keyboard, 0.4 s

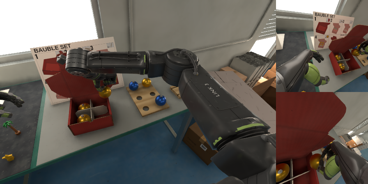R -149 382 450, -3 100 5, 41 -3 91, 2, tips 18 34 106, 19 57 108, 7 44 64, -10 43 57, -22 41 52. L -428 340 292, 73 68 4, 30 -26 -92, 57, tips 15 -11 124, 23 -83 125, 7 -83 125, -10 -40 66, -22 -39 60. Base. Camera 532, 0 67 74, 100 0 0

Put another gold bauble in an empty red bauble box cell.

R> a37 f9 s7 i1 e7 j1 x2
